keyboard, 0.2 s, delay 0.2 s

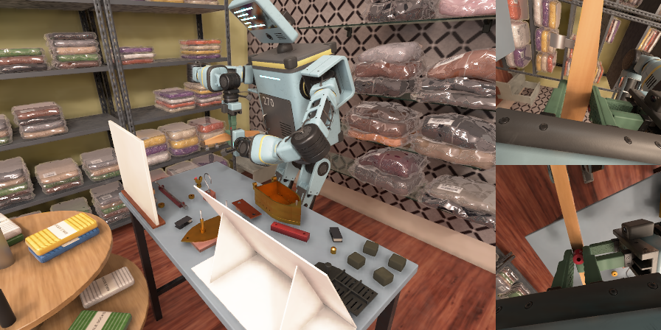R -80 368 1257, 1 100 0, 47 0 -88, 15. L -101 404 1242, -48 0 88, 1 -100 0, 35. Base. Camera 609, -1 40 91, 100 3 0

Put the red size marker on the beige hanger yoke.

R> f3 x15 L> x34
